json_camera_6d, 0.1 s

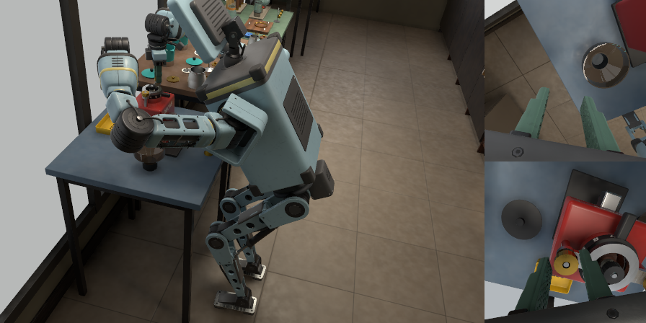R -327 -328 1763, -10 81 58, 29 58 -76, 34. L -398 -174 1497, -9 80 59, 80 -29 52, 39. Base. Camera 1837, 9 -80 -59
{"right": {"position": [-0.327, -0.328, 1.763], "rotation": [0.952, -0.096, 0.290, 0.290, 0.584, -0.758], "gripper": 0.034}, "left": {"position": [-0.398, -0.174, 1.497], "rotation": [-0.588, -0.522, 0.617, 0.803, -0.288, 0.522], "gripper": 0.039}, "base": [0.000, 0.000, 0.000]}

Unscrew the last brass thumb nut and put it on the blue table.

{"right": {"position": [-0.327, -0.328, 1.763], "rotation": [0.970, 0.207, -0.124, -0.221, 0.557, -0.801], "gripper": 0.039}, "left": {"position": [-0.398, -0.175, 1.497], "rotation": [-0.588, -0.522, 0.617, 0.803, -0.288, 0.522], "gripper": 0.039}, "base": [0.000, 0.000, 0.000]}
